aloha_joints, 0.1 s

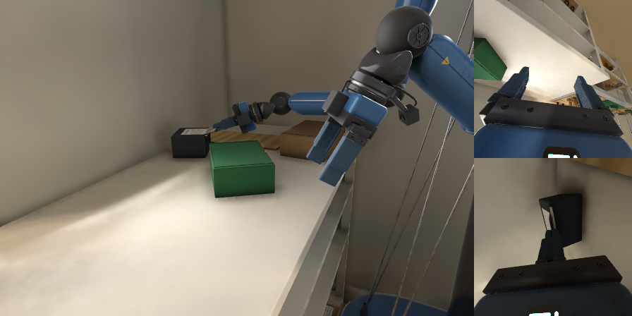R joints 8 2 88 15 -21 -106, 655 -281 90, 94 -5 -33, -33 2 -94, 0. L joints 14 -9 135 6 -98 -12, 437 279 154, 47 0 -88, 1 100 1, 90. Torso joints 756. Base. Camera 563 789 342, 3 -95 -32, -100 -2 -3
[0.244, -0.156, 2.348, 0.113, -1.716, -0.211, 0.96, 0.148, 0.040, 1.536, 0.257, -0.358, -1.843, 0.00, 0.756, 0.000, 0.000, 0.000]

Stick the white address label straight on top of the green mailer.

[0.235, -0.154, 2.343, 0.108, -1.711, -0.185, 0.85, 0.146, 0.061, 1.577, 0.216, -0.419, -1.801, 0.02, 0.756, 0.000, 0.000, 0.000]
